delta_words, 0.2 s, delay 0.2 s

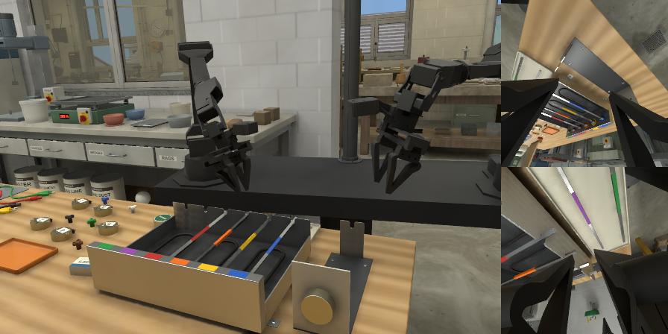R -36 312 896, 37 88 -30, 63 0 78, 26. L 237 246 698, -34 94 -1, 0 -1 -100, 65. Camera 1239, -1 28 96, 100 5 0

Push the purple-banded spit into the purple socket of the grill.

R right 12 down 49 away 11 tipnear 3 ccw 12 tipleft 7 L right 0 tipaway 0
